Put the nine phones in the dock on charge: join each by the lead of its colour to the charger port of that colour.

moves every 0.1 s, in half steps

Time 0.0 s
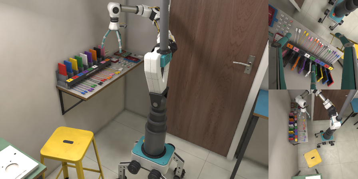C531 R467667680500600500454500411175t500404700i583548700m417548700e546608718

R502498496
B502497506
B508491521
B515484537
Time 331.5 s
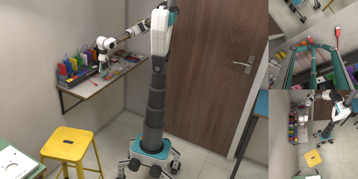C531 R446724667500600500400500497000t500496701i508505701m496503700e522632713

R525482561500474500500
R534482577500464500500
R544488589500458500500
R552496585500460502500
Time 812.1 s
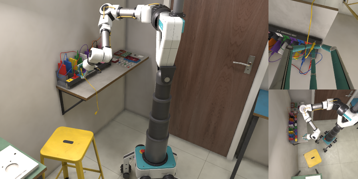C531 R412697616453574548426496433003t500488699i504504698m495503698e459595658

R429526532518476516500e531572533
R429520532518480514500e527564523
R427516534520486512500e516546508
R427514534520488512500
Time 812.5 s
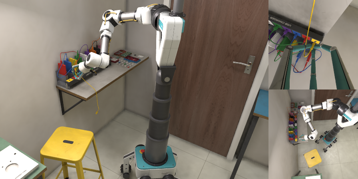C531 R399700623442565549434498425003t500488699i504504698m495503698e463606662

R429514530518490512500e502530490
R437518529516492510500e506534494
R451524523512496506500
R468530517
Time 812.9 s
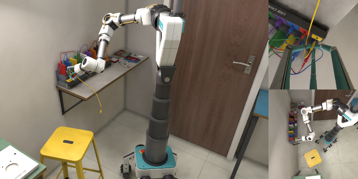C531 R388703628438558553436502423003t500488699i504504698m495503698e463611660

R482522508502498502500
hold
R500502500
hold
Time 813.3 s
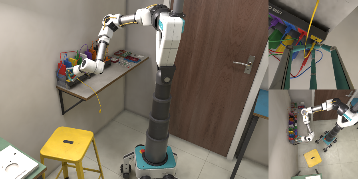C531 R387706629437557552437501422003t500488699i504504698m495503698e464613659

hold
hold
hold
hold
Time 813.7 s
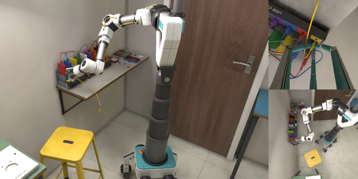C531 R387706629437557552437501422003t500488699i504504698m495503698e464613659

R502496500
hold
hold
hold
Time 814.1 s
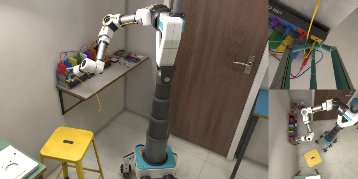C531 R387706629437557552437501422003t500488699i504504698m495503698e464613659

hold
hold
hold
hold
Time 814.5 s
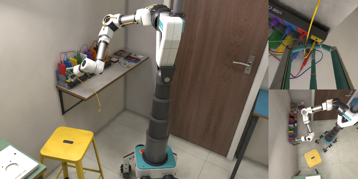C531 R387706629437557552437501422003t500488699i504504698m495503698e464613659

R502498500500494500500
R502500500500488498500
R502502502498484498500
R502502500498482498500e521500533
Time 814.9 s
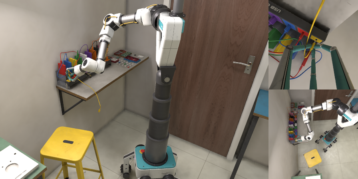C531 R386706629435558549441502419003t500488699i504504698m495503698e465612661

R502504500496482496500
R502504500498482496500e525508533
R502504500498488498500t500523491i477485487m523486487
R502506500
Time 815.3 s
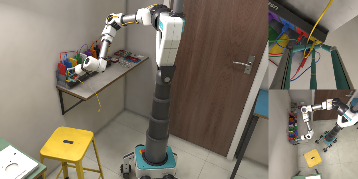C531 R386708629431560541450501414003t500489699i504504698m496504698e468613666

R500504498
R502504498
R504502496
R506502496
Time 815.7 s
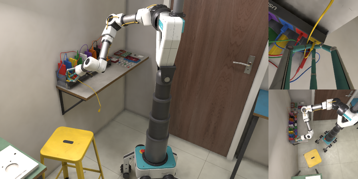C531 R386709629431560541450501414003t500489699i504504698m496504698e469614666

hold
R502502498
R502506500
R502508498
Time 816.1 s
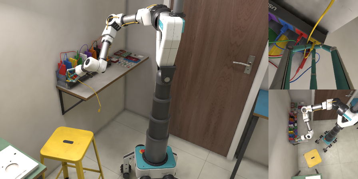C531 R386709629431560541450501414003t500489699i504504698m496504698e469614666

R502508498
hold
hold
R504508500t500527489i473482484m527482485
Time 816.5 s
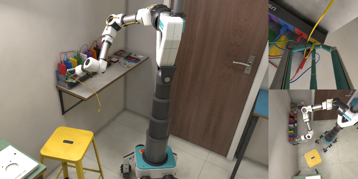C531 R386709629431560541450501414003t500489698i503504698m496504698e469614666

R504512500t500536483i462476474m538476475
R504514500t500537482i461475473m539475474
R502516498t500537482m540475473
R504518498
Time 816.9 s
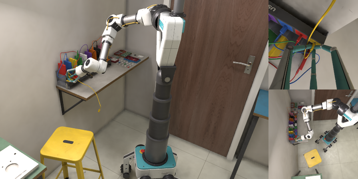C531 R386710629431559541450501414002t500490698i502505697m496504698e469615666

R504520498
R504522498
R504524498
R502522498
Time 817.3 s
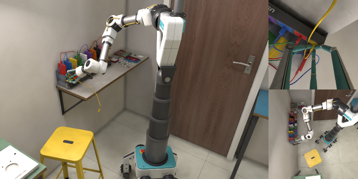C531 R386711629431559541450501414002t500490698i502505697m495504698e469616665

R502524498
hold
hold
R502522500
hold
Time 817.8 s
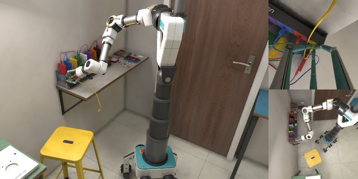C531 R386712629430559541450501414002t500490698i501505697m495504698e469616665

hold
R502512500
R500502498t500536483i464475475m540476474
R500494498t500527489i474481484m530482483
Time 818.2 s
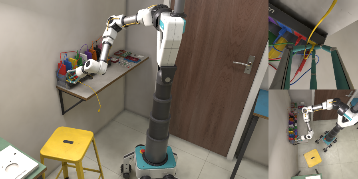C531 R386712629431559541450501413002t500490698i502505697m495504698e469616665

R500490498t500508497i495493496m508494495
R502488498t500495501i511503502m492503501
Rt500493502i512504502m490504502
Rt500493501i511503502m490503502
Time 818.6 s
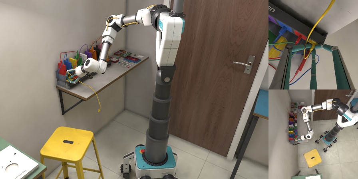C531 R386711629431560541450501413013t500485699i510507698m490507698e469615666

R502494498t500496501i507502501
Rt500499500
Rt500501500i505501501
Ri506502502
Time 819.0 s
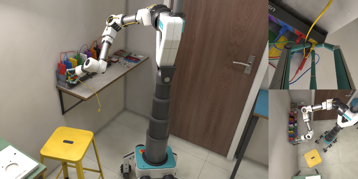C531 R386710629431560541450501413021t500482700i513508698m485508699e469615666

hold
R504496496
R514486490i507502502e500492504
R528474485i504501501e500486508
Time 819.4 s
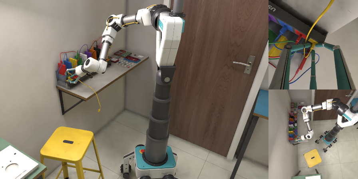C531 R386710629431560541450501413021t500482699i514508699m485508699e469615666

R543460475498504498500t500505498i495497498m506497498
R553450467492512494500t500509497i485492495m511494496
R563442457484528486500t500514495i480489492m517490493
R573436448477542477500t500496502i504502502m496503502
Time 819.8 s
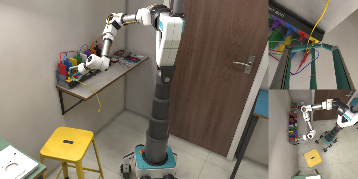C531 R393704625434563541447500415006t500489697i507504697m493504696e469612667

R581434442471552471500e482480484
R587438440469558469500t500492503i509506504e480478482
R593450442469562471500
R599464444469566477500
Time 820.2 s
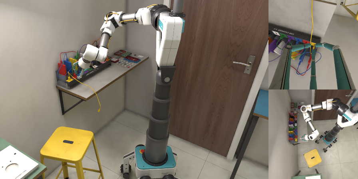C531 R408695616458579545424497435019t500484699i514508700m487508699e466609664

R605486446472570483500e492514482
R607504453476574487500e490506482
R607524458480574494500e492508484
R605538462484574498500e494504488
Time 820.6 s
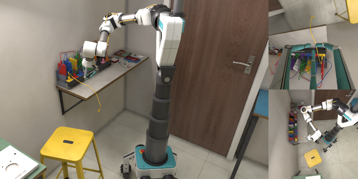C531 R429694606486589543403496477020t500484699i514508700m486508699e464611661

R603556470484572504500e506520498
R597568476486568510500e518536508
R584586484484562516500e532552519
R572598492483552522500
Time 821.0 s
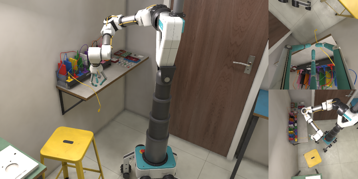C531 R446706601498593538402492516020t500484699i514508700m486508699e466616660

R554608499485542530500
R542614505487532534500
R530612509489524536500
R524604511489520534500
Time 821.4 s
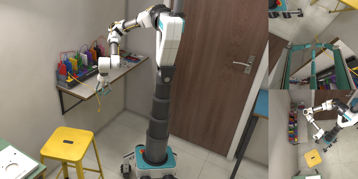C531 R453725601489594532411477538020t500484699i514508700m486508699e474628664

R516586508491516530500
R514564506493510522500
R508538504496506514500
hold
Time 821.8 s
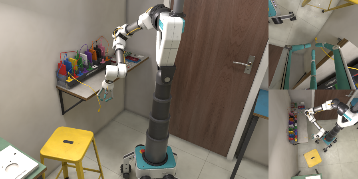C531 R454737603479593529418467546020t500484699i514508700m486508699e480636665

R502504500
hold
hold
R502516500494498504500
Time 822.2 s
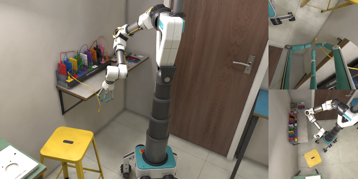C531 R454738603478593529418466547020t500484699i514508700m486508699e481636665

R502536502488496506500
R504566506480492510500
R504584506474490513500
R500596510474490515500e549518533
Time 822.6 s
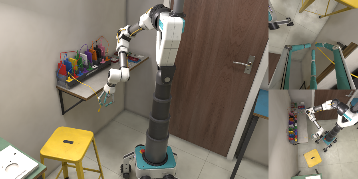C531 R454750603471594517418467547020t500484699i514508700m486508699e486638669

R496596510476490513500e543518523
R488580510482494510500e528516511
R484560510
R486532506496498502500
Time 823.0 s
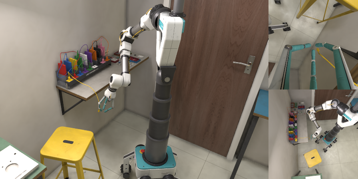C531 R451763604466594507419467548020t500484699i514508700m486508699e491642671

hold
R498502498
hold
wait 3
R498502512t500501500i498499500m501499500
